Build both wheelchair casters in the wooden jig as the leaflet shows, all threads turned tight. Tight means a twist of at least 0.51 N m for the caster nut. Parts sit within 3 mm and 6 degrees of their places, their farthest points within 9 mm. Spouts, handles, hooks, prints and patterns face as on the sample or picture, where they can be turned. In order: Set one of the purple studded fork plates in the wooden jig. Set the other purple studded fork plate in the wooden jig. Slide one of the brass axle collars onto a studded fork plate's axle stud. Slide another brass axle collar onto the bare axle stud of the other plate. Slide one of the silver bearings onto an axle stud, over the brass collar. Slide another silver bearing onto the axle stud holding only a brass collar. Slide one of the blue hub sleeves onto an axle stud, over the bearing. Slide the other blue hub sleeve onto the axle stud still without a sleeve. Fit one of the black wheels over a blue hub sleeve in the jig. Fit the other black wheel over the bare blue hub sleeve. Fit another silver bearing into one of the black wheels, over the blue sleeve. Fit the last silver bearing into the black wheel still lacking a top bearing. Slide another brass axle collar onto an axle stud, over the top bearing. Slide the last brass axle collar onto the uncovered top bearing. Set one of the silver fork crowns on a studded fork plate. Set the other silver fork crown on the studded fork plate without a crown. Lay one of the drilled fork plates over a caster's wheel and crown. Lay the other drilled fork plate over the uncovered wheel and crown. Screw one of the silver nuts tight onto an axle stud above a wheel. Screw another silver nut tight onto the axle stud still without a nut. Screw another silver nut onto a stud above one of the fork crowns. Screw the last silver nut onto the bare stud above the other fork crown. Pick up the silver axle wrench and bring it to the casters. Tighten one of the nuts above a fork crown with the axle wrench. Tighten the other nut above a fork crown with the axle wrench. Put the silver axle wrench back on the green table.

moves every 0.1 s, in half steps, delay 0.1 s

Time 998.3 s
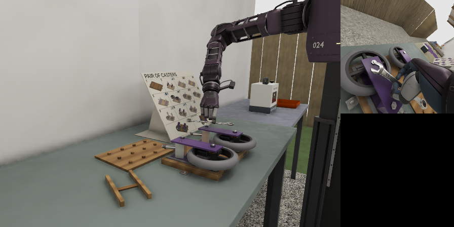C512 R543552451503600499478500402004t515527590i515549592m506538552r491536547l482535542e563468523

R502504498502500500500
R502510496504500498500
R500514496506500497500
R500516496506500497500
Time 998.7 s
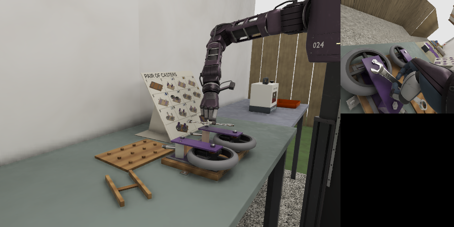C512 R543553450505600500478501402004t515526591i515548591m506538552r491536547l482535542e562469523

R502518498506500497500
R502516498506500497500
R502512498
R502508498
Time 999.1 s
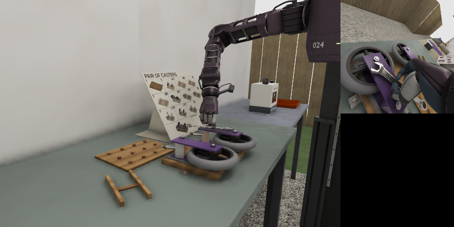C512 R543557450506600504478505403004t515526591i515548591m506538552r491536547l482535542e560470520

R502506498
hold
hold
hold
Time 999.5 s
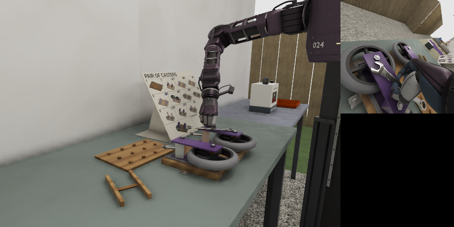C512 R543558450506600504478506403004t515526591i515548591m506538552r491536547l482535542e559471520

Rt501506497i501495497
Rt500503499i500498499
R502500498t500499500i500501500
Rt500497500i500503500
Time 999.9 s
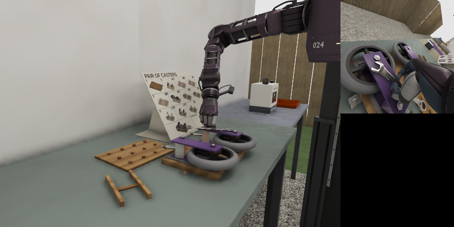C512 R543558450506600504478506403004t515526591i515548591m506538552r491536547l482535542e559471520

Rt499494501i499505500
Rt500496500i499506500m500499502r500500501l500500501
Ri499505500m500499505r500498505l501497503
Rt500501499r500499503l500499504
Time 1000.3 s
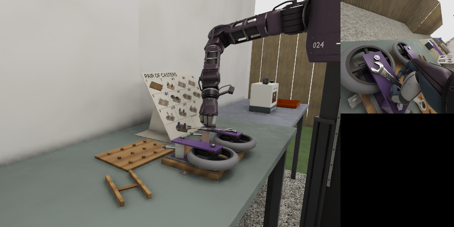C512 R543558450506600504478506403011t515522591i515554591m506537553r491536548l481535543e559471520

Rm500500505r500498505l501498505
R502496498m500500505r500499504
R502492498m500500505r500499504l501499503
R502484500r500500502
